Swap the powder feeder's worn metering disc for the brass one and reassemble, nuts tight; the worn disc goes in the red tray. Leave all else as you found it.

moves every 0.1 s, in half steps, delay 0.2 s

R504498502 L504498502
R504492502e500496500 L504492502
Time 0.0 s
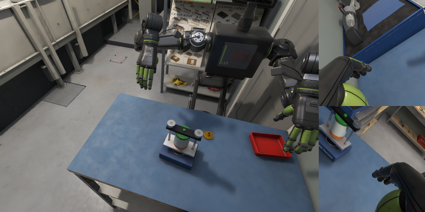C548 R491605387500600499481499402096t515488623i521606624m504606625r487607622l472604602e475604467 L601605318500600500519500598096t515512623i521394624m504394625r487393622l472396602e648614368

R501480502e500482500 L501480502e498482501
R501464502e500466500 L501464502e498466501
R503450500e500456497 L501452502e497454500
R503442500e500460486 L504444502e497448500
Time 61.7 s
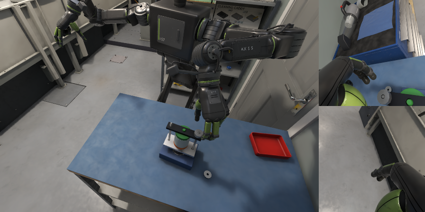C548 R388592442500600500416500446096t515488623i524605624m506606625r490540566l479539560e400587518 L534601320500600499477501597056t515488624i524418626m506418625r490459566l479461560e601555372

L501532502t500489500i500513500m500512500
L503518500t500491500i500506500m500505500
Lt500498500i500505500m500505500
Lt500501500m500501500
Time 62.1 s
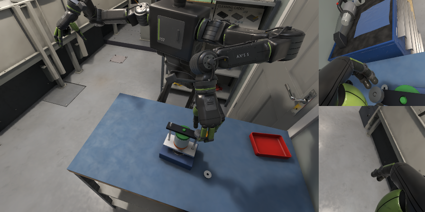C548 R388592442500600500416500446096t515488623i524605624m506606625r490540566l479539560e399587518 L534609320500600500477501597031t515477624i524431626m506431625r490459566l479461560e601557372

Lt502483495i498510497m500509497r500500498l500499499
Lt504465486i497519493m500517492r500500497l500500497
Lt505457478i496523490m499522489
Lt505460480i497521491m499520490r500500497l501500497
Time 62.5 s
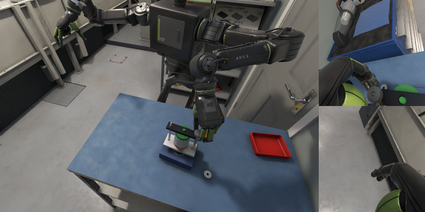C548 R388592442500600500416500446096t515488623i524605624m506606625r490540566l479539560e399587518 L534610320500600500477501597023t515473624i524436625m506434625r490459566l479461559e601557372

Lt504461482i497521492m499520491r500500497l501499497
Lt503465484i498520492m500518492
L501496502501498502500t502471488i498517494m500515494r500500497l500500498
L501498502500488500500t501477492i498513496m500511496r500500497l500500498
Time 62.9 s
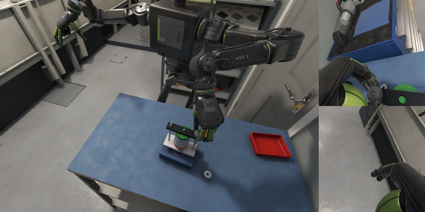C548 R388592442500600500416500446096t515488623i524605624m506606625r490540566l479539560e399587518 L534610320500600499477501597021t516471624i524436625m505435625r490459562l479460555e601557372

L501498502500478500500t500484495i498509497m501508497l500500498
L501498502500470500500t500489497i498507498m501506498r500499497l500499498
L501498502500464500500t501492498i499505499m501505498
L502498503500462500500t502492498l500499499
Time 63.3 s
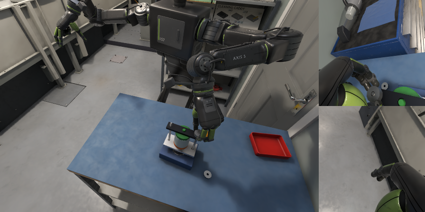C548 R388592442500600500416500446096t515488623i524605624m506606625r490540566l479539560e399587518 L534610320500600500466500594022t514472624i524436625m506435625r490459559l479460553e599557371

L502498503500458500500t503489498i499506499m500507498r499499499l500499499e459486490
L501498502500444500500t503483495i498509497m499510496
L501498502500430500500t503476492i498513496m499513495r499499499
L500498503502428499500t503477492i498512496r500499499
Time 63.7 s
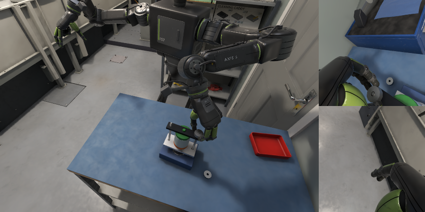C548 R388592442500600500416500446096t515488623i524605624m506606625r490540566l479539560e399587518 L534610320500600500438500579023t514473624i524436626m506434625r490458557l478459551e591555368

L500498503502432499500t503478493m500512496e436498489
L500496503500434500500t504479493e441488495
L501496504499438498500t504480494m500511496
L500498503500462500500t504482495i498510497
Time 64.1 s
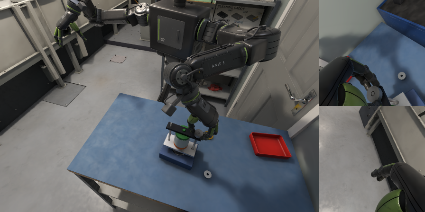C548 R388592442500600500416500446096t515488623i524605624m506606625r490540566l479539560e399587518 L534610320500600500407500536021t514472624i524437625m506434625r490457556l478459551e578554366

L500498503t503484495i498509497m500509496
Lt503486496i498508497m500508497
Lt502487497i498508498
L500498503498504501500t501490498i499506498m500506498
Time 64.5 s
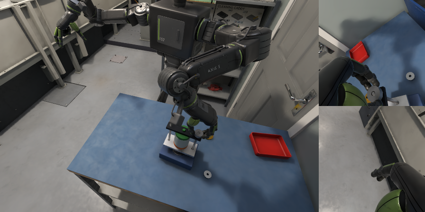C548 R388592442500600500416500446096t515488623i524605624m506606625r490540566l479539560e400587518 L534610320501600500401500513022t515472624i524436625m506435625r490457556l478459551e571554365

L500498503498518501500t500497499i500502499m500502499e507490503
L500498503500538500500t500501500i500499500m500499500
L501498502501568502500t500503500i500497500m500497500
L501498502501594502500t499505500i500496500m500496500
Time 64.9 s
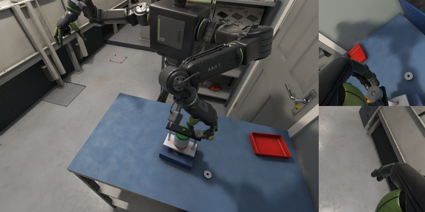C548 R388592442500600500416500446096t515488623i524605624m506606625r490540566l479539560e400587518 L534610320501600500402501522024t516473624i525435625m506433625r490457556l478459551e572553365

L504498502501606502500t499508500i499492500m500494500r500500503l500500503e587498519
L504498502500608500500t499505500i499494500r500501504l500501503
L504498502498608501500t500502500m500498500r500502507l501502506
L501498502500608503500r500501504l500501504e596530532
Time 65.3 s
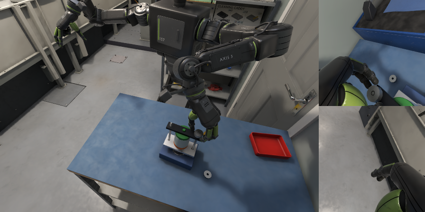C548 R388592443500600500416500446096t515488623i524605624m506606625r490540566l479539560e399587518 L534610320501600500448500585038t515480624i524427626m506427626r490458558l478459553e592553369

L503498500501606502500i500501500r500499503l500500503
L504498502501602502500r500500502l500500502
L504498502500596503500r500500502
L503498500500588503500
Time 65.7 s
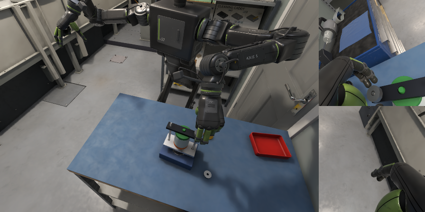C548 R388592442500600500416500446096t515488623i524605624m506606625r490540566l479539560e399587518 L534610320501600500516499599038t515479624i524427626m506427626r490458563l478460557e607558375

L503498500501584502500r500501501l500500501e517512510
L503498500501584502500r500501501
L502496499500584503500
L503498500498584501500r500500501l501501501e479520481
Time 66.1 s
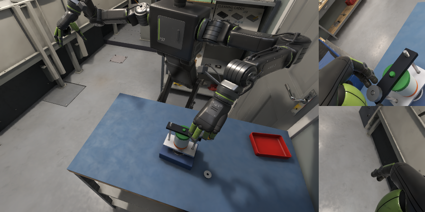C548 R388592442500600500416500446096t515488623i524605624m506606625r490540566l479539560e399587518 L534610320501600500574499567037t515479624i524428626m506427626r490459565l478460559e615564379

L503498500500588500500r500500501e461526469
L503500500500594500500
L501498502501600502500
L500496503500606500500
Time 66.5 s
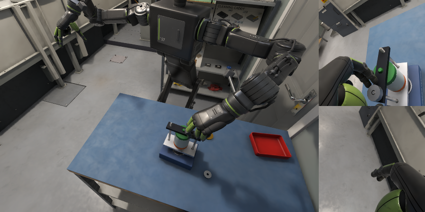C548 R388592442500600500416500446096t515488623i524605624m506606625r490540566l479539560e399587518 L535610320501600500600499509037t515479624i524428626m506427626r490460566l479461560e611567375

L500498503500608500500
L500498503500588500500e398494469
L500498503500544500500
L502496503499512498500
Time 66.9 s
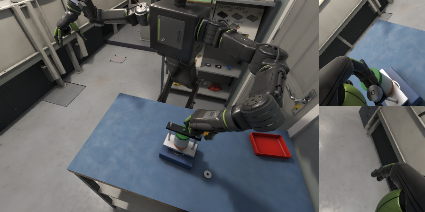C548 R388592442500600500416500446096t515488623i524605624m506606625r490540566l479539560e399587518 L535610320499600500577501436037t515479624i524428626m506427626r490460566l479461560e591569366

hold
hold
hold
hold
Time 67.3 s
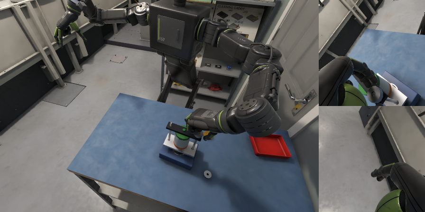C548 R388592443500600500416500446096t515488623i524605624m506606625r490540566l479539560e400587519 L535610320499600500569501428037t515479624i524428626m506427626r490460566l479461560e585568364

L500500500
L503500500
hold
hold
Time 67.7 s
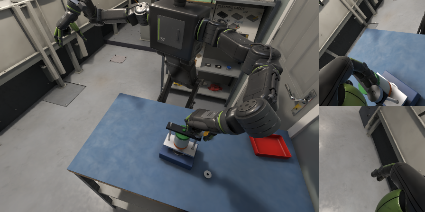C548 R388592442500600500416500446096t515488623i524605624m506606625r490540566l479539560e400587518 L534610320500600500569500428037t515479624i524428626m506427626r490460566l479461560e584568364

hold
L500498503t500496501i500505500m500505500
Li500506500m500506500
Lt500496500i500506500
L501498502500498500500i500501500m500501500
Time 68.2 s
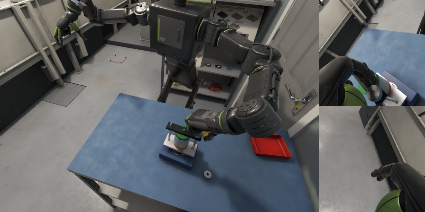C548 R388592442500600500416500446096t515488623i524605624m506606625r490540566l479539560e400587519 L535610320500600500569500428036t515479624i524428626m506428626r490460566l479461560e584568364

L501498502500484500500t501487497i499506499m500506498r500500499l500500499
L502498503500464500500t502474492i498512496m499512495r500500497l500500497
L504498502500432500500t503466487i498518494m499517493l501500497e575498523
L504498502500406500500t504470488i498516495m499514494r500500497
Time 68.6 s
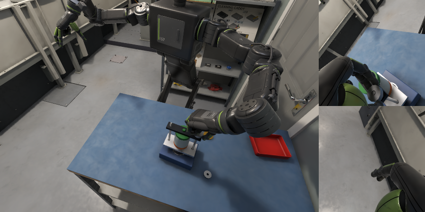C548 R388592442500600500416500446096t515488623i524605624m506606625r490540566l479539560e400587519 L534610320500600500573500432026t515474624i524433626m506433625r490460566l479461560e586568364

L502496503498398501500t504472489r500500497l501499497
L501496502498398501500t504476492i497513496m500512496
L501498502498402501500t503483495i498510497m500509497r500500497e560494536
L501498502498410501500t502488497i498507498m500506498r500500497l500500498
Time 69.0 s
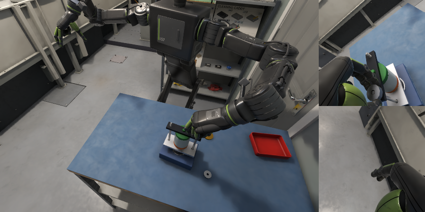C548 R388592443500600500416500446096t515488623i524605624m506606625r490540566l479539560e400587518 L535610320501600500599499487021t514470624i524435625m506435625r490460562l479461556e604568371

L501498502500414500500t502492498i499506499m500504499l500500498
L500498500500416500500t501494499i499504499m500503499r500499497l500500498
L500498500500416500500t501497499i499503499m501502499l500499499
L501498502500412500500t501497499r499498500
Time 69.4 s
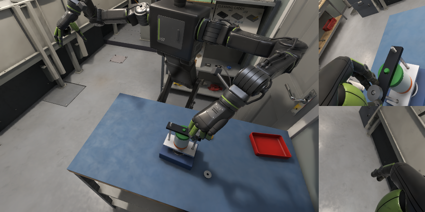C548 R388592443500600500416500446096t515488623i524605624m506606625r490540566l479539560e399587518 L535610320500600500585500553022t515471624i524434625m506434625r490460559l479460553e615567378

L501498502500408500500t501497499i500502499m500501500l500499501
L500498500500404500500t501495499i500504499m500502500r500500502l500500502e452470473
L500498500499398498500t502489498i499507499m500505499
L500496500499392498500t503481495i498510498m500509497
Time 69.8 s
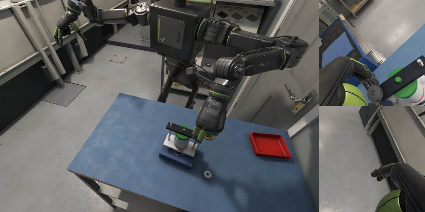C548 R388592442500600500416500446096t515488623i524605624m506606625r490540566l479539560e399587518 L534610320500600500534500594024t515473624i524434625m507434625r490458558l479459553e612565376

L500498500499390498500t503478493i498511497m499509496r500499498l500499499e406470464
L500498500499392498500t503483495i499508497m499506497l500499498
L500496500500392500500t502487497i499505499m500504499e400486473
L500498500500392500500t502491498i499503499m500502499r499499498l500499498e400476483
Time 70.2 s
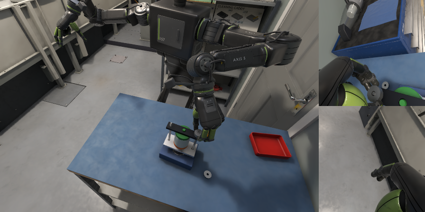C548 R388592442500600500416500446096t515488623i524605624m506606625r490540566l479539560e399587518 L534610320500600500457500591022t515472624i524436625m506436625r490459559l478459554e596559369

L503498500502392499500t503493498i499503499e402468493
L503496500500416500500t503495499i499502499m500502499l501500500e424478497
L500496500500458500500t503496499m500501500r500501501l501501501
Lt503493498i499503499m500503499r500501502l501501502
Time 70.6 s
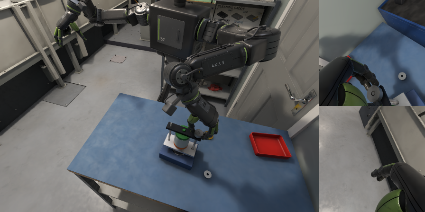C548 R388592442500600500416500446096t515488623i524605624m506606625r490540566l479539560e399587518 L534610320500600500405500532023t514473624i524435625m506435625r490457557l478458551e576554365

Lt503489497i499506498m500505498l500501501
Lt503484496i499508498m500508497r500499500
L503498500501508502500t501492498i500504499m500504499r500500499l500500499
L503498500501524502500t500501500i500499500m500499500
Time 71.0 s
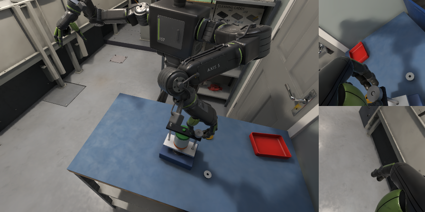C548 R388592442500600500416500446096t515488623i524605624m506606625r490540566l479539560e400587518 L534610320501600500401501514023t515472624i523435625m506434625r490458558l478459553e571553365

L503496500500552500500t500503500i500497500m500497500
L503498500500582500500t500505500i500495500m500495500e560488512
L504498502501600502500t500506500i500494500m500493500r500500502l501500502
L504500502501606502500m500495500r500500504l501501504
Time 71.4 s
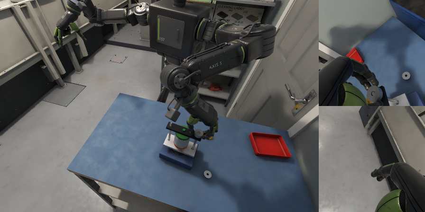C548 R388592443500600500416500446096t515488623i524605624m506606625r490540566l479539560e400587518 L534610320500600500406500534026t515474624i523433625m506433625r490458557l478459552e576552366

L502498503501606502500t500502500r500501503l500501503e593516525
L502498503500606500500r500503504
L502500503501606502500r500502504l500500502
L502500503501606502500m501501500e580538534
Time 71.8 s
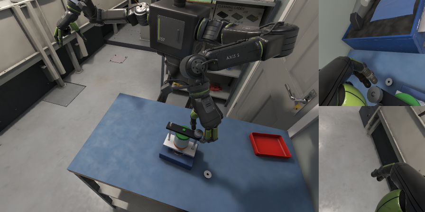C548 R388592442500600500416500446096t515488623i524605624m506606625r490540566l479539560e400587518 L534610320500600500457500590037t515479624i524428625m506427625r490458560l478460555e595553370

L503500500500602503500
L503498500500592503500r500499502l500500502
L503498500501586502500
L503498500501584502500
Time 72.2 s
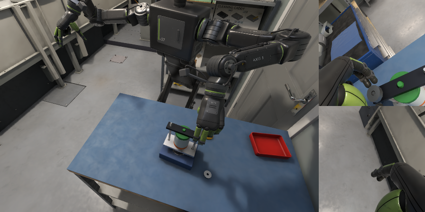C548 R388592442500600500416500446096t515488623i524605624m506606625r490540566l479539560e399587518 L534610320501600500542500591037t515479624i523427625m507427625r490461564l478460557e614562378

L503498500501582502500l501500501
L503498500501584502500
L501498502501588502500l501501501e466522473
L501498502498594501500
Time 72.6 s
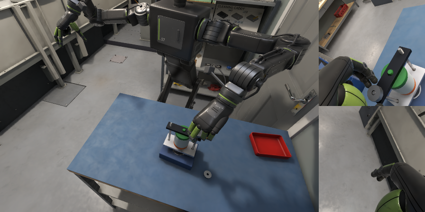C548 R388592442500600500416500446096t515488623i524605624m506606625r490540566l479539560e399587518 L535610320501600500584499555037t515479624i523427625m507427625r490460566l478460559e615565378

L501500502500600500500
L498496501500604500500
L498498501500608500500
L500498503500598500500
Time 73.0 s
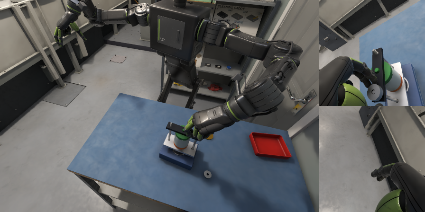C548 R389592442500600500416500446096t515488623i524605624m506606625r490540566l479539560e399587518 L535610320500600500599500488037t515479624i523427625m507428625r490460566l479461560e605568371

L501498504500558500500
hold
L505498504500504497500
hold
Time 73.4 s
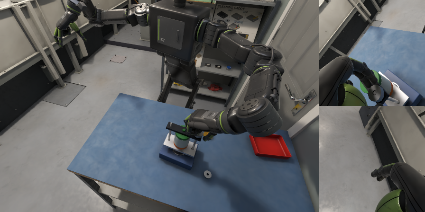C548 R388592442500600500416500446096t515488623i524605624m506606625r490540566l479539560e399587518 L534610320499600500571501430037t515479624i523427625m507428625r490460566l479461560e585569364

hold
Lt500496500i500504500m500505500
hold
Li500504500m500505500
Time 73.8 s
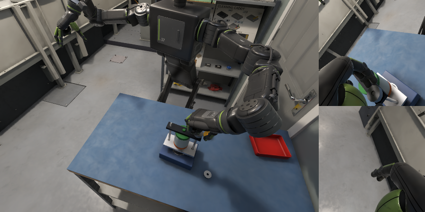C548 R389592443500600500416500446096t515488623i524605624m506606625r490540566l479539560e399587518 L535610320500600501571501429037t515479624i523427625m507428625r490460566l479461560e584569364

L502498503498496501500t500497500i500504500m500504500
L502496503498482501500t500497500i500504500
L502496503500464500500e539494510
L504498502500434500500t501494499i500503499m499504498
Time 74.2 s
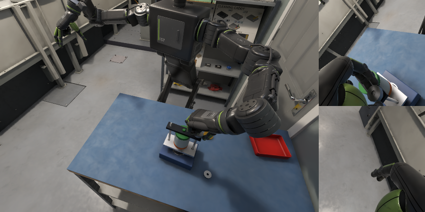C548 R388592442500600500416500446096t515488623i524605624m506606625r490540566l479539560e399587518 L534610320500600500573500431027t515475624i524433625m507433625r490460566l479461560e587569364

L504498502500408500500t503475491i498512496m499513494r500500498l500500498
L504498502500396500500t506460481i497520492m499521490r500500497
L504498502498396501500t506460481i497521492l501500497e583498544
L502496503498404501500t506462482i497522492m499521490r500500497
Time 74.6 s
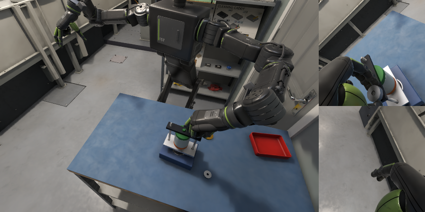C548 R388592442500600500416500446096t515488623i524605624m506606625r490540566l479539560e399587518 L534610320501600500595500469023t514472624i524434625m506435625r490460566l479461559e600569369

L501496504498410501500t506465484i497520493m498520491r500500497l501499497
L500498503500414500500t506470488i498517495m497517493
L500496503500414500500t505477492i498512496m497513495r500500497l500500498
L500496503499414498500t504484496i499509498m498510497r500499497l500500498
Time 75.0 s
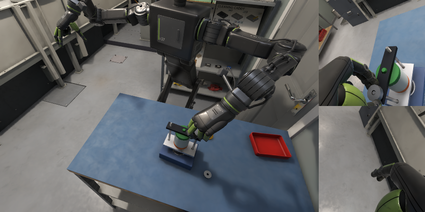C548 R388592442500600500416500446096t515488623i524605624m506606625r490540566l479539560e400587519 L535610320500600500591500541021t513471623i524435625m509435625r490460562l479461556e614568377

L500498503499412498500t503490497i498506498m499507498l500500498e484480492
L500498503499408498500t502493499i499505499m500505499r500499497l500499498
L501498502499402498500t502495499i499504499m500504499l500499498
L500498500499396498500t502493499i499505499r500499499
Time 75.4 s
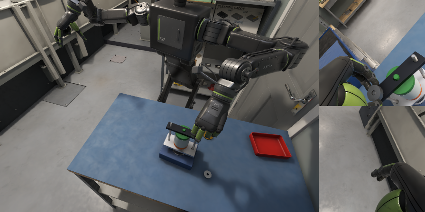C548 R388592442500600500416500446096t515488623i524605624m506606625r490540566l479539560e399587518 L534610320500600501540500591023t515472624i524434625m506435625r490459558l479460553e612565376

L500498500499392498500t502487496i499508498m500507497r499498499e414468461
L500498500500392497500t502483495i499509498m500508497l500499500
L500496500499392496500
L498498501499392496500t503479494i498510497m499510497e399476475
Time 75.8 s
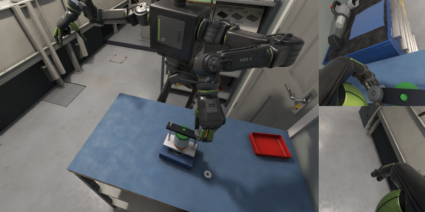C548 R388592442500600500416500446096t515488623i524605624m506606625r490540566l479539560e399587518 L534610320499600500474499597023t515473624i523435625m506435625r490458557l478459551e601561371

L500498500500392497500e396464485
L500496500500392497500t504480494e401466494
L500496500499420498500t504482495m500509497e426480499
L500496500499464498500t504484496i499508498m500508497l500500499
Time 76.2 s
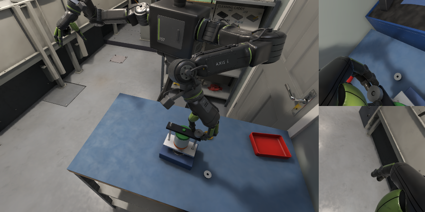C548 R388592442500600500416500446096t515488623i524605624m506606625r490540566l479539560e400587518 L534610320500600500412499548022t514473624i523435625m506436625r489457556l478458551e581555366

Lt504486496i499507498m500508497
Lt503488497m500507497
Lt503490498i500506499m500506498
L500498500500510500500t501495499i500503499m500503499
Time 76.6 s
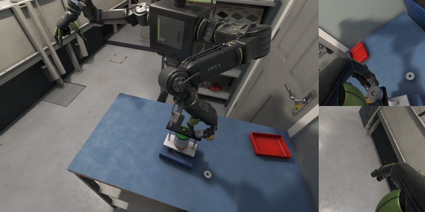C548 R388592442500600500416500446096t515488623i524605624m506606625r490540566l479539560e399587518 L534610320500600500401500514023t515472624i523435625m506436626r489457556l478458551e571553365

L500498500500526500500t499500500i500499500m500499500
L502498499500554500500t500502500i499498500m500498500
L502498499501584502500t499504500i499496500m500496500
L504498502501602502500t500507500i500494500m500492500r500501502l501501502e583492517
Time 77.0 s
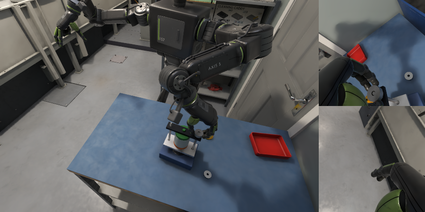C548 R388592443500600500416500446096t515488623i524605624m506606625r490540566l479539560e399587518 L534610320500600500403500523024t515473624i524434625m505435626r489457556l478458551e573552366

L505496504500606500500m501493499r501502504l501502505
L502498503500606500500t500503500m501496499r501503505l501501504
L502498503501606502500r500501506l501502504e594528529
L503498500501606502500t500499500m500501500l500501504
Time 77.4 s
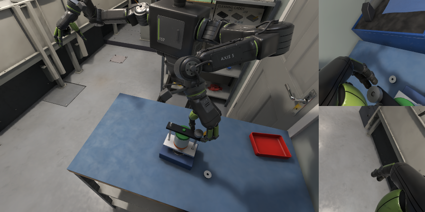C548 R388592442500600500416500446096t515488623i524605624m506606625r490540566l479539560e400587518 L534610320501600500450500586038t515480624i523428625m506427625r490459559l478460554e595553370

L503498500500606503500r500499503l500501504
L503498500500600503500r500500502
L504498502500592503500r500500502e541524523
L503498500501586502500
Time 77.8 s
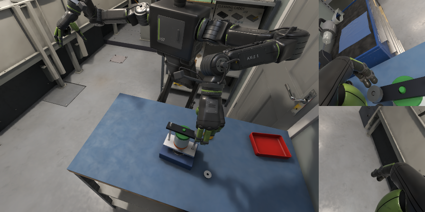C548 R388592442500600500416500446096t515488623i524605624m506606625r490540566l479539560e400587518 L534610320501600500518500598037t515479624i523427626m506427625r490459564l478461558e609559376

L503496500501582502500l501500501
L503498500501582502500
L502498499498584501500e485518486
L500498500498586501500e469528473
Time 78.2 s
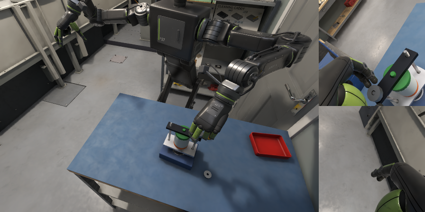C548 R388592442500600500416500446096t515488623i524605624m506606625r490540566l479539560e399587518 L534610320501600500575499566037t515479624i523427626m506427625r490459566l478461559e615563379

L501498502500590500500
L502498503500598500500
L500496503500604500500
L500498503500606500500
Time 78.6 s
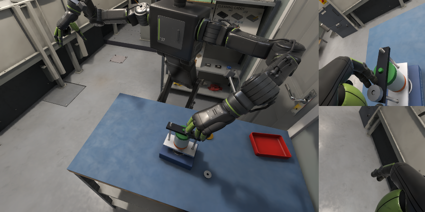C548 R388592442500600500416500446096t515488623i524605624m506606625r490540566l479539560e399587518 L535610320500600500600500498037t515479624i523427626m506427625r490459566l479461560e605568372

L500498503500598500500
L500498503502560499500
hold
L505496504499502498500
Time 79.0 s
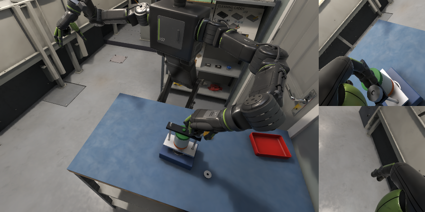C548 R388592442500600500416500446096t515488623i524605624m506606625r490540566l479539560e399587518 L535610320499600500577501436037t515479624i523427626m506427625r490459566l479461560e589568365

hold
hold
Lt500495500i500505500m500505500
hold
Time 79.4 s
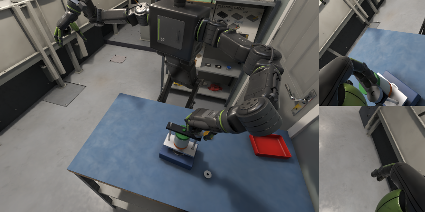C548 R388592443500600500416500446096t515488623i524605624m506606625r490540566l479539560e400587518 L535610320499600500571501430037t515479624i523427626m506427625r490459566l479461560e586568364

Li500505500m500505500
L501498502500496500500t500496500i500504500m500504500
L501498502500482500500t500495499i500503499m500503499l500500499
L502498503500464500500t502476492i499512496m500511495r500500498l500500498e540496511
